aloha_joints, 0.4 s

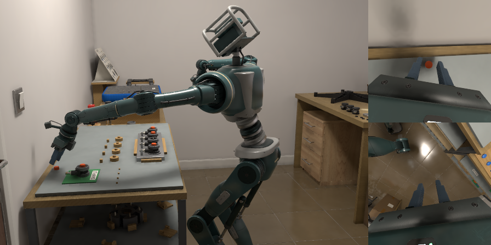R joints 126 72 -117 123 -77 91 -42, 360 -308 172, 0 0 -100, 100 1 0, 31. L joints 88 62 -106 45 -79 47 2, 583 637 59, 46 16 -87, 34 -94 1, 38. Torso joints 341. Base. Camera -632 1692 585, 47 -85 -24, -87 -49 -2
[1.532, 1.077, -1.843, 0.781, -1.376, 0.828, 0.036, 0.35, 2.197, 1.258, -2.049, 2.145, -1.350, 1.581, -0.737, 0.28, 0.341, 0.000, 0.000, 0.000]

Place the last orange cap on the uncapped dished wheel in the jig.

[1.498, 1.064, -1.840, 0.767, -1.365, 0.802, 0.030, 0.35, 2.197, 1.258, -2.048, 2.144, -1.349, 1.581, -0.737, 0.28, 0.341, 0.000, 0.000, 0.000]
